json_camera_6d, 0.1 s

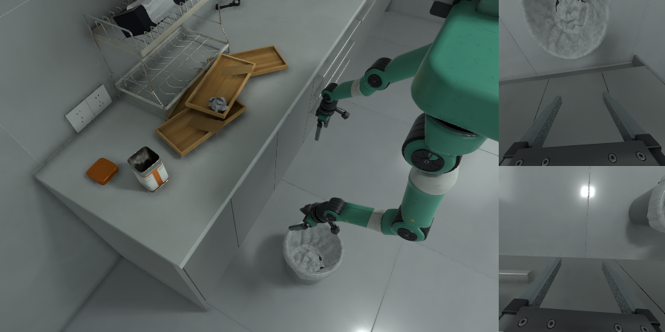R 333 -159 1495, 3 55 84, -55 70 -45, 80. L 187 206 1257, -37 27 89, -55 70 -45, 80. Base. Camera 1672, -3 -55 -83
{"right": {"position": [0.333, -0.159, 1.495], "rotation": [0.834, 0.449, -0.321, -0.551, 0.705, -0.447], "gripper": 0.080}, "left": {"position": [0.187, 0.206, 1.257], "rotation": [0.746, 0.657, 0.114, -0.552, 0.704, -0.447], "gripper": 0.080}, "base": [0.000, 0.000, 0.000]}

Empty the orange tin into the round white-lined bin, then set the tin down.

{"right": {"position": [0.334, -0.143, 1.518], "rotation": [0.834, 0.450, -0.320, -0.551, 0.705, -0.447], "gripper": 0.080}, "left": {"position": [0.188, 0.224, 1.284], "rotation": [0.746, 0.656, 0.113, -0.551, 0.704, -0.447], "gripper": 0.080}, "base": [0.000, 0.000, 0.000]}
